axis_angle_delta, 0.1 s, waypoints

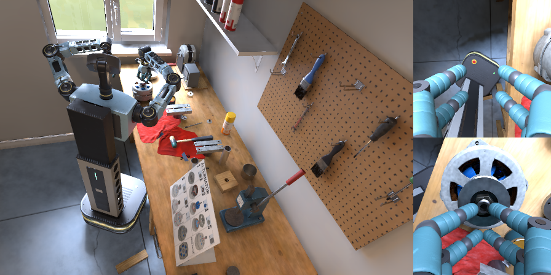R 498 -25 163, 1 1 -100, 91 -42 0, 11, tips 18 -12 129, 19 15 129, -19 9 128, -19 -6 128. L 395 181 201, 2 2 -100, 51 -86 0, 36, tips 19 26 131, 19 -26 131, -19 -26 131, -19 25 131. Base. Camera -919 -617 1281, 69 3 -72, 24 -95 19

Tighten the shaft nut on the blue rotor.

right position: 0.1 -0.1 -1.7; rotation: -0.66 0.75 0.03 1.0; gripper: 0.0; thumb: 0.0 0.2 0.0; index: 0.0 -0.6 0.0; middle: 0.0 0.2 0.1; ring: 0.0 -0.2 0.0
left position: 0.2 0.0 -0.1; rotation: 0.34 0.49 -0.81 0.3; gripper: 3.6; index: 0.0 0.0 0.0; middle: 0.0 0.0 0.0; ring: 0.0 -0.2 0.0
base: 0.0 0.0 0.0
